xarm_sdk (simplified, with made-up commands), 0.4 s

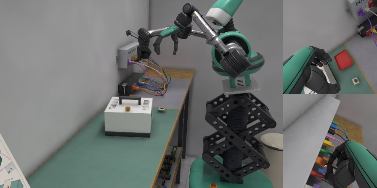R 589 4 184, 27 -5 -96, -10 -100 2, 0, tips 17 38 106, 19 52 109, 7 45 63, -11 43 56, -22 42 51. L 373 332 308, 0 0 -100, -100 0 0, 61, tips 15 -9 125, 21 -85 126, 4 -85 125, -12 -86 122, -27 -87 110. Base. Camera 185 1730 538, 21 -93 -30, -98 -22 1
right.set_servo_cartesian([588.5, 3.9, 184.1, 178.8, -16.1, -5.1])
right.set_gripper_position(0)
right.move_thumb(17.0, 38.0, 106.2)
right.move_index(19.1, 52.1, 108.7)
right.move_middle(6.8, 45.0, 63.3)
right.move_ring(-10.5, 42.8, 56.5)
right.move_little(-22.0, 41.8, 51.1)
left.set_servo_cartesian([373.2, 331.8, 307.5, 180.0, 0.0, -90.1])
left.set_gripper_position(537)
left.move_thumb(15.3, -9.2, 124.5)
left.move_index(20.9, -85.0, 125.6)
left.move_middle(4.1, -84.7, 125.3)
left.move_ring(-12.4, -85.6, 121.6)
left.move_little(-27.0, -87.1, 109.5)
base.move(0.0, 0.0, 0.0)

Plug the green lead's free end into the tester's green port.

right.set_servo_cartesian([595.0, 2.7, 184.8, 178.8, -16.2, -5.2])
right.move_thumb(18.8, 49.4, 99.7)
right.move_index(21.9, 38.9, 99.1)
right.move_middle(6.8, 45.1, 63.2)
right.move_ring(-10.7, 42.9, 56.2)
right.move_little(-21.6, 41.8, 51.1)
left.set_servo_cartesian([373.2, 331.7, 307.5, 180.0, 0.0, -90.1])
left.set_gripper_position(538)
left.move_thumb(15.4, -8.9, 124.5)
left.move_index(20.9, -84.4, 125.6)
left.move_middle(4.1, -84.4, 125.3)
left.move_ring(-12.4, -85.8, 121.6)
left.move_little(-27.0, -87.2, 109.5)
base.move(-0.2, 0.0, 0.0)
